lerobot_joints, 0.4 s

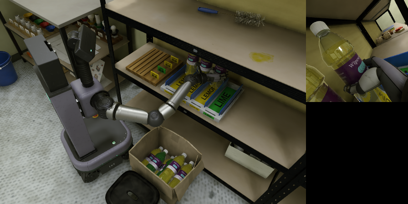R joints 90 58 109 75 21 39 -33, 718 -370 720, 95 31 -4, 31 -95 0, 58, tips 13 7 105, 16 78 106, 3 77 106, -12 78 103. Torso joints 250. Base. Camera -167 -947 1521, 39 55 -74, 82 -58 0
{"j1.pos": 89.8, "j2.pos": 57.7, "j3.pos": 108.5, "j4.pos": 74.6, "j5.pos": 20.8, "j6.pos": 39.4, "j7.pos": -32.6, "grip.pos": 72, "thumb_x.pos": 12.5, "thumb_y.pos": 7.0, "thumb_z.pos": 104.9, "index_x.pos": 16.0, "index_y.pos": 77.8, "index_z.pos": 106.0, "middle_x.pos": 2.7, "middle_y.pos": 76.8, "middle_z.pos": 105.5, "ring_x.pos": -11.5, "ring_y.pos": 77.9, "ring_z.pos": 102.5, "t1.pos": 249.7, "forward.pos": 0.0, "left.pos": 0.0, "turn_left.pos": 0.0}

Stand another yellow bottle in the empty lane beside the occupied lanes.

{"j1.pos": 89.1, "j2.pos": 57.7, "j3.pos": 108.4, "j4.pos": 74.9, "j5.pos": 19.3, "j6.pos": 39.5, "j7.pos": -31.2, "grip.pos": 76, "thumb_x.pos": 12.1, "thumb_y.pos": 4.3, "thumb_z.pos": 104.7, "index_x.pos": 15.9, "index_y.pos": 80.5, "index_z.pos": 106.0, "middle_x.pos": 2.4, "middle_y.pos": 79.2, "middle_z.pos": 105.3, "ring_x.pos": -11.7, "ring_y.pos": 80.2, "ring_z.pos": 102.5, "t1.pos": 250.0, "forward.pos": 0.0, "left.pos": 0.0, "turn_left.pos": 0.0}
